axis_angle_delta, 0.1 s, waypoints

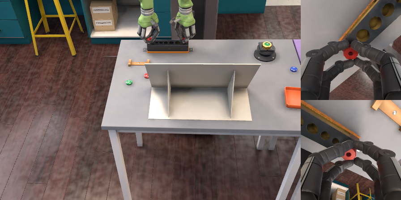R 393 -153 929, 0 -1 -100, 67 -74 1, 0, tips 20 -2 141, 18 9 145, -18 12 146, -18 -2 142. L 364 20 932, 0 0 -100, -66 -75 0, 2, tips 19 7 143, 18 -11 146, -18 0 140, -18 12 146. Base. Camera 1777 245 1961, -67 -20 -71, -23 97 -6

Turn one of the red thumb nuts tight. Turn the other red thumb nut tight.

right position: -0.2 0.3 -0.2; rotation: 0.01 0.01 1.00 41.7; gripper: 3.2; thumb: -0.2 -2.7 0.7; index: 0.0 1.0 0.2; middle: 0.0 0.7 0.0; ring: 0.0 -2.4 0.6
left position: 0.2 0.0 -0.2; rotation: 0.00 0.00 1.00 41.5; gripper: 2.3; thumb: 0.0 1.2 0.4; index: 0.0 -0.8 0.1; middle: 0.0 -3.0 0.8; ring: 0.0 0.7 0.1
base: 0.0 0.0 0.0
